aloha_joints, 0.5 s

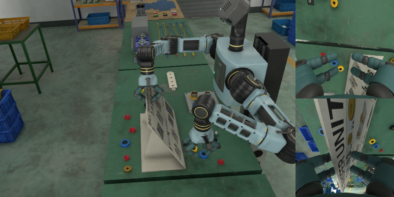R joints 95 -4 -74 68 94 -90 -109, 458 145 225, 0 29 -96, -100 -3 -1, 21, tips 19 -18 109, 19 19 109, -19 19 109, -19 -19 109. L joints 121 115 -104 138 -88 109 32, 271 400 151, 0 0 -100, 99 12 0, 26, tips 19 21 109, 19 -21 109, -19 -21 109, -19 21 109. Torso joints 687. Base. Camera 435 1103 889, 3 -83 -56, -100 1 -6
[2.113, 2.000, -1.817, 2.411, -1.529, 1.898, 0.566, 0.23, 0.019, 0.021, 0.109, 0.019, -0.021, 0.109, -0.019, -0.021, 0.109, -0.019, 0.021, 0.109, 1.650, -0.065, -1.299, 1.186, 1.638, -1.563, -1.903, 0.19, 0.019, -0.018, 0.109, 0.019, 0.019, 0.109, -0.019, 0.019, 0.109, -0.019, -0.019, 0.109, 0.687, 0.000, 0.000, 0.000]

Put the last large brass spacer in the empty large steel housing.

[2.113, 1.999, -1.817, 2.412, -1.529, 1.898, 0.567, 0.23, 0.019, 0.021, 0.109, 0.019, -0.021, 0.109, -0.019, -0.021, 0.109, -0.019, 0.021, 0.109, 1.651, -0.065, -1.298, 1.186, 1.638, -1.564, -1.903, 0.03, 0.019, -0.008, 0.109, 0.019, 0.010, 0.109, -0.019, 0.010, 0.109, -0.019, -0.010, 0.109, 0.687, 0.000, 0.000, 0.000]
